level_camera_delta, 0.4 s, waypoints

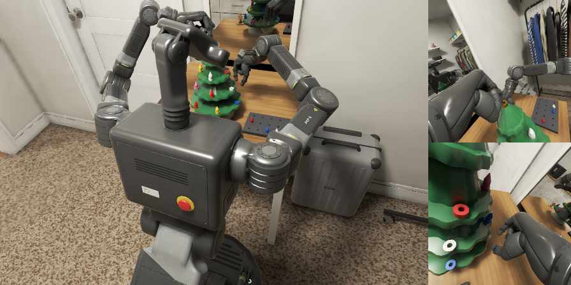R 62 682 1051, -17 98 -6, -53 -4 85, 14, tips 15 27 124, 15 67 125, 6 44 74, -10 40 66, -22 39 60. L -41 464 991, 56 81 -15, -79 47 -40, 0, tips 21 -44 80, 17 -46 124, 6 -44 74, -10 -40 66, -22 -39 60. Base. Camera 1596, -5 70 71, 100 7 0

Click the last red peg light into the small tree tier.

R540531365496545499499t500500500i500500500m500500500r500500499l501500499 L501500499t499500500i500499501m500500500r500500500l500500500 B500500500
